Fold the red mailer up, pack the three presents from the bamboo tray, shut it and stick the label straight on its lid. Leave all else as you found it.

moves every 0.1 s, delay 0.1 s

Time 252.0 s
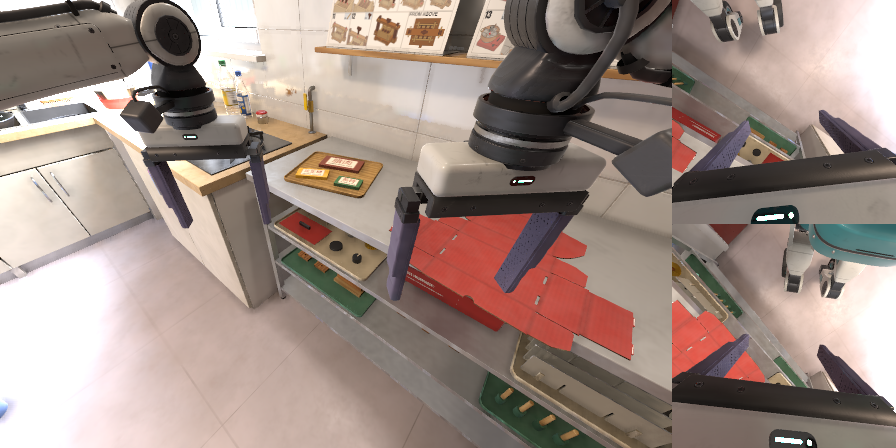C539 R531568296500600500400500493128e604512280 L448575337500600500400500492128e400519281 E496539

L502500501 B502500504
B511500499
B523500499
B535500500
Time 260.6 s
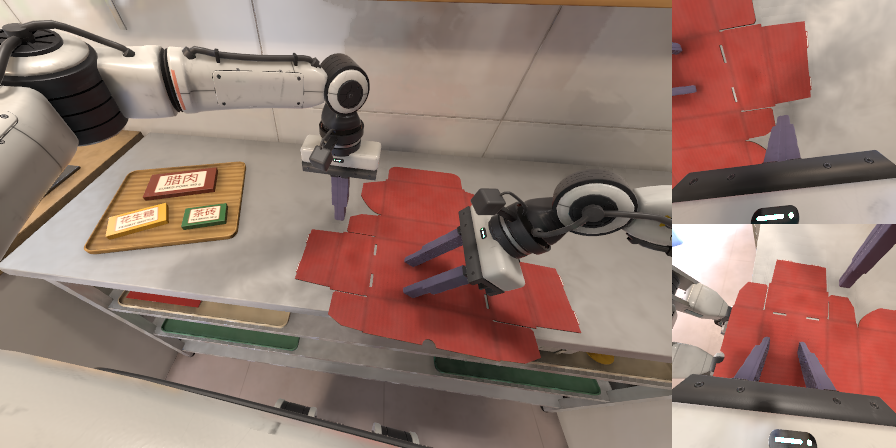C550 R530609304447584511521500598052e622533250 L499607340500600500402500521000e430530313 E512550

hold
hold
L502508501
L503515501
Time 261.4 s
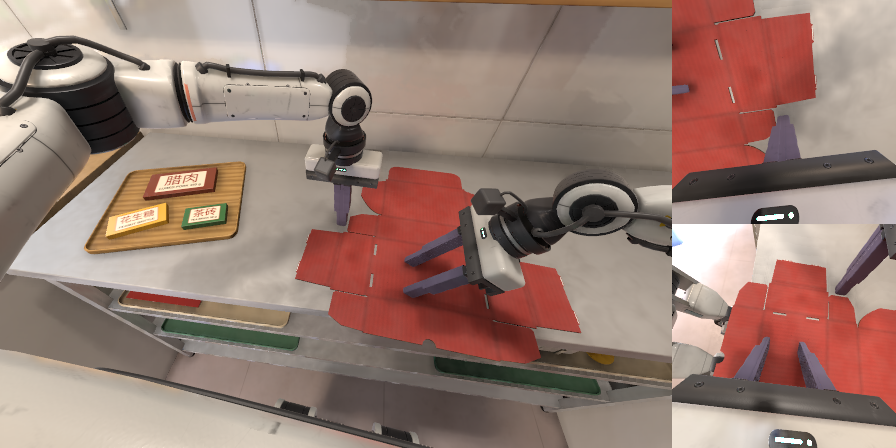C550 R530609304447584512521500598052e622533250 L501611340500600500402500521000e431533313 E512550

L507502500e506497500
Re498500504 L506502500
L506500500
L506497500500501499500
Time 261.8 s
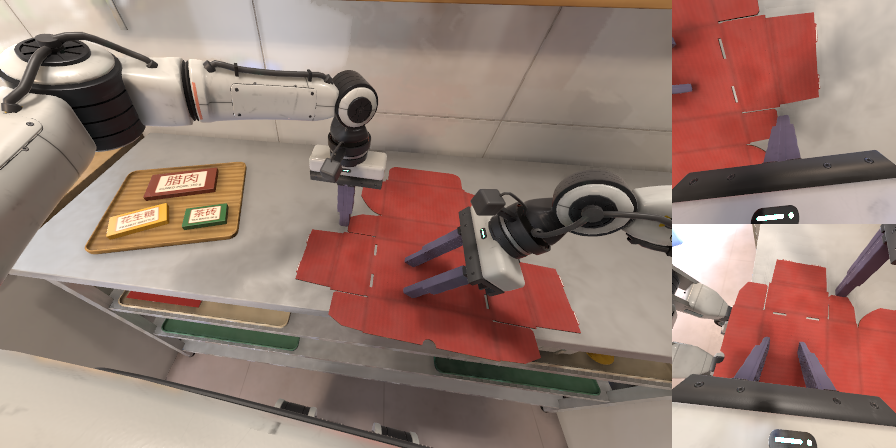C550 R531610304447584511521500598052e622533250 L502612340499600500402499521000e433532313 E512550

L506493500
L507490499
L509488499
L512486498
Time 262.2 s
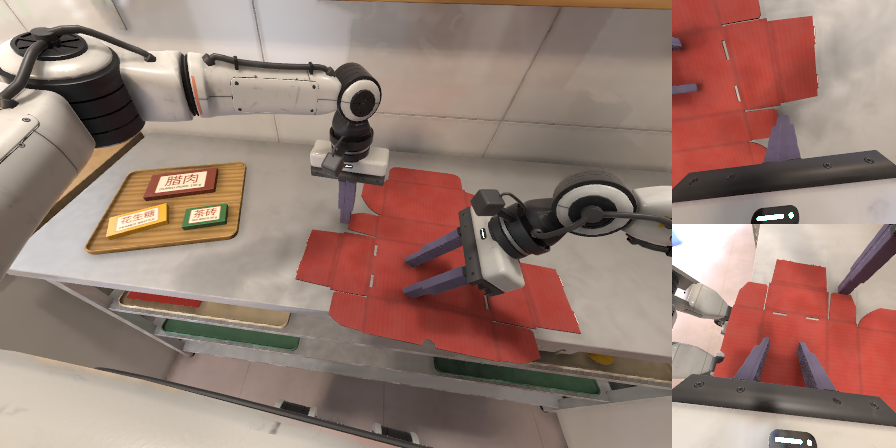C550 R531610304447584511521500598052e622532250 L502609339498600500402498521000e434531313 E512550

L516485497499500496500
R500514500 L521486496498500493500
L525490495498501490500
L530495494497501488500
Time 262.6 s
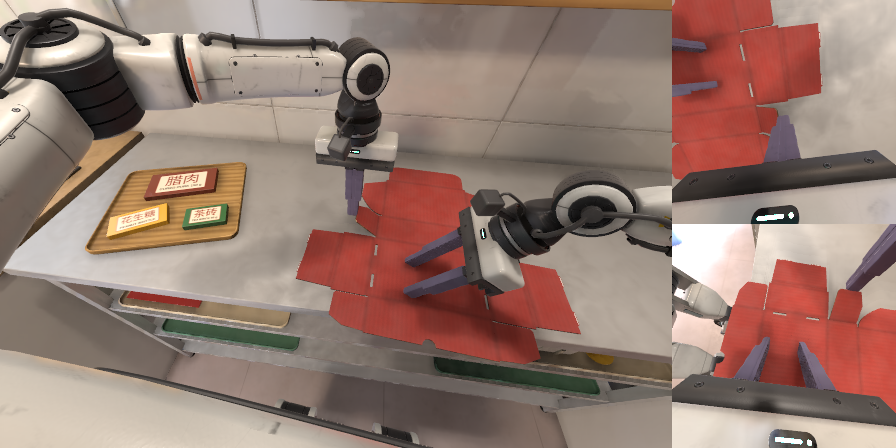C550 R531610304447584512521500598052e622532250 L507601339503600500402503521000e435528313 E512550

L530503494496500486500
L528504495496500484500
L525508496497500484500
L523512496497500485500e489516500
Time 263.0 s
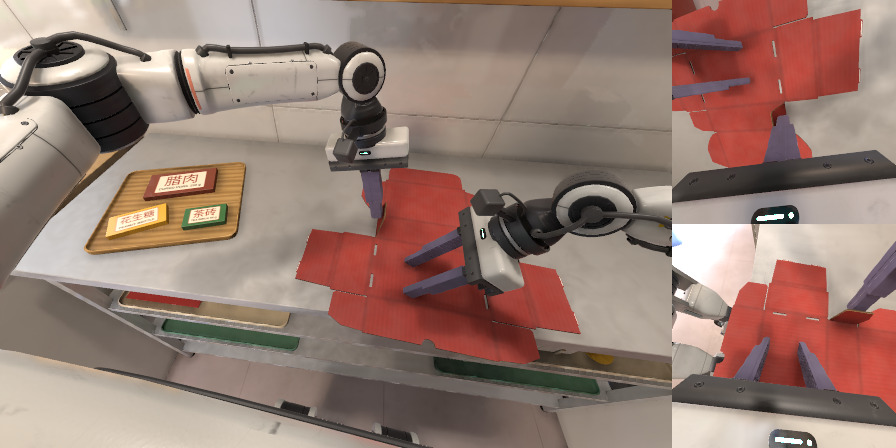C550 R530609304447584512521500598052e622532250 L520601336525597494405525521000e433533313 E512550

L519515497497500487500
L514517499498500490500
L509515499499500495500
L505513500
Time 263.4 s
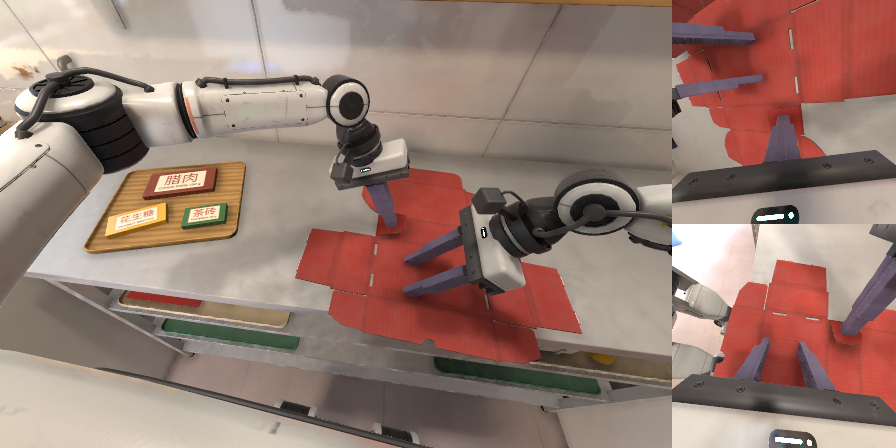C550 R530609304447584512521500598052e622532250 L527607334541591492411542520000e430540313 E512550

L503508500499500500500
L501502501
L497490501500500503500
L493476502501500506500
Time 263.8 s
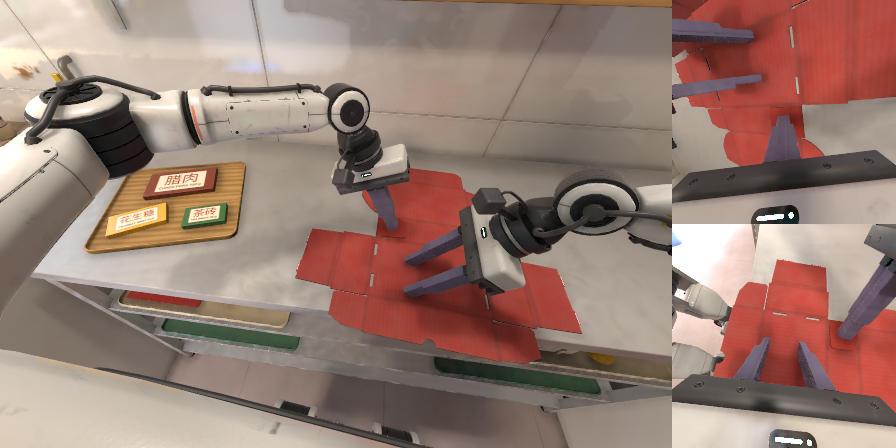C550 R530609304447584512521500598052e622532250 L528608334541591491411542519000e430542313 E512550

L487467504502500509500
L482467503502500512500
L475477491502500512500e497472497
L468490477502500511500
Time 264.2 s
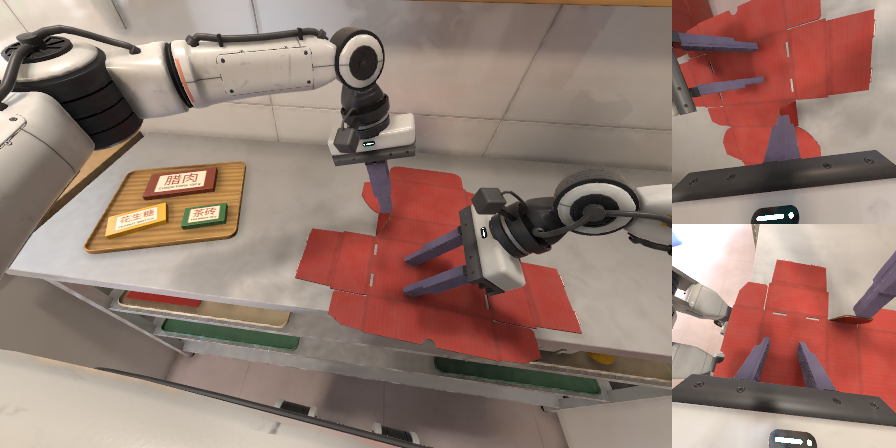C550 R530609304447584512521500598052e621532250 L521594334527596494406527520000e432532313 E512550

L461496466502500511500
L459499459502500512500
L461504454501500511500e480487494
L465510450500500508500e481490494
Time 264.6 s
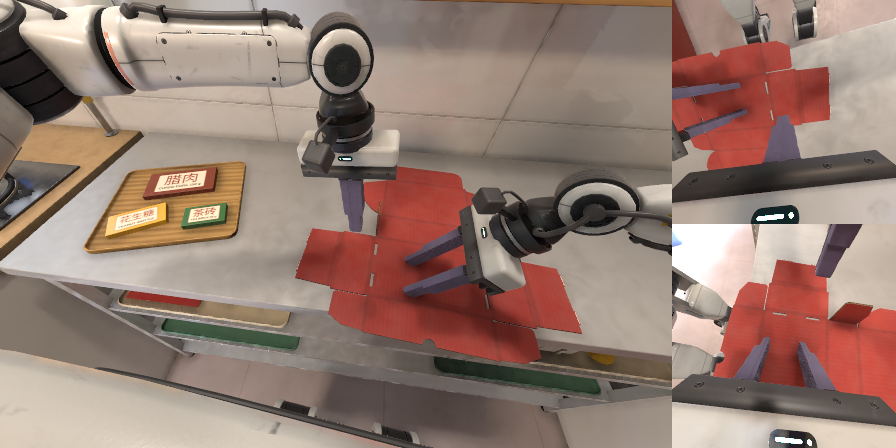C550 R530609304447584512521500598052e622532250 L504592318510599499403510521000e423523311 E512550

L468514449500500507500e485493495
L471518452500500507500
L482524469
L493529486
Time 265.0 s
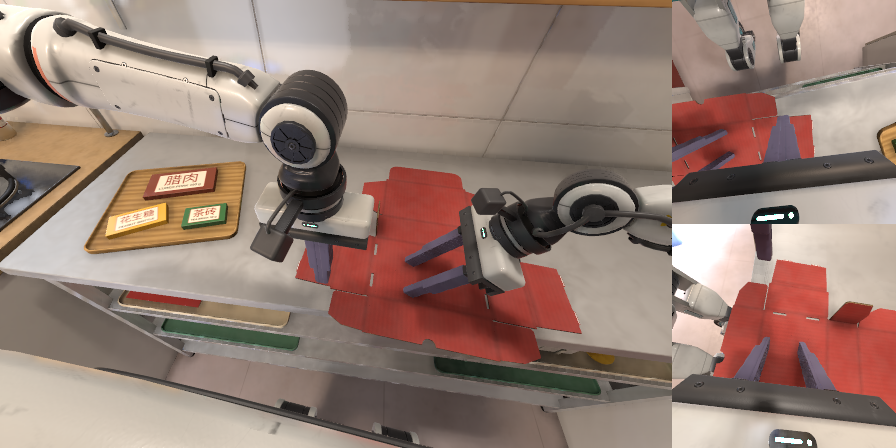C550 R530609304447584512521500598052e622532250 L490599296501600501402501521000e417520309 E512550

L498522496
L500511499
hold
hold
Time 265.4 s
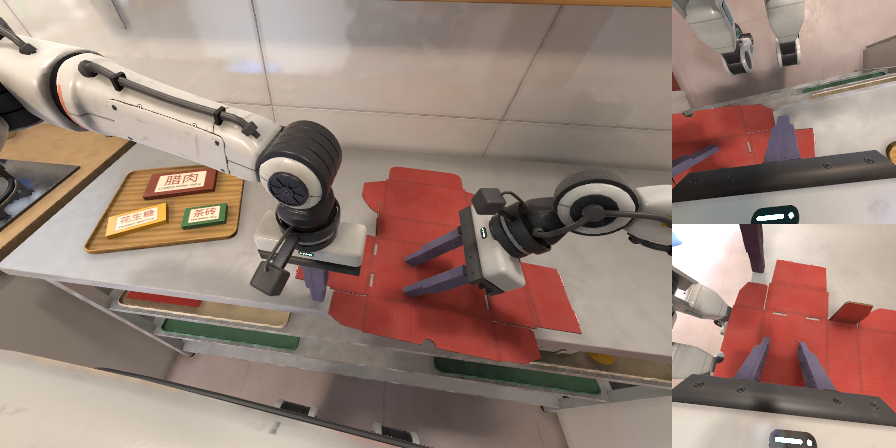C550 R530609304447584512521500598052e622532250 L489606294500600500402500521000e417524310 E512550

hold
L501509501
L503516502
L504514502500501500500
L504508500
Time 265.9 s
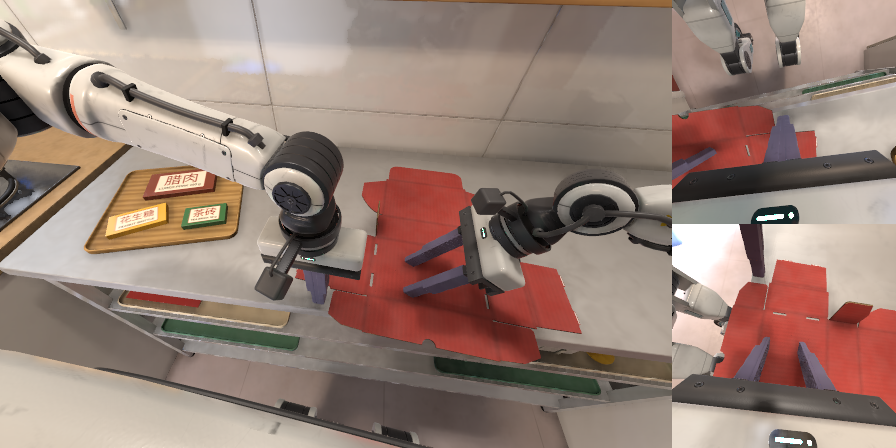C550 R530609304447584512521500598052e622532250 L490610294500600500402500521000e418527310 E512550

L505504500
L507503499
L508502499
L508502499
